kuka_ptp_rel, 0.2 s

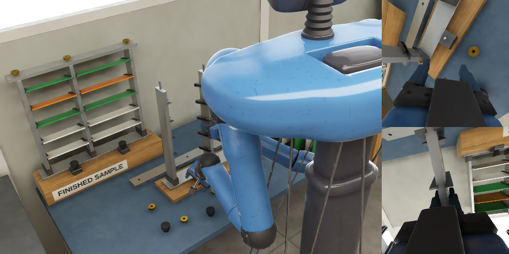R joints -47 5 105 -45 -47 -137, 550 116 222, 94 24 -26, -25 97 0, 20. L joints 3 -29 132 0 -67 -61, 385 232 83, 59 3 -81, -68 -53 -51, 75. Torso joints 560. Base. Camera -754 605 1074, 81 -26 -52, -35 -93 -7

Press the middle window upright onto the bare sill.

R: PTP_REL {A1 0.03, A2 -0.12, A3 -0.81, A4 -0.59, A5 0.68, A6 0.88}
R: GRIP(0.3)
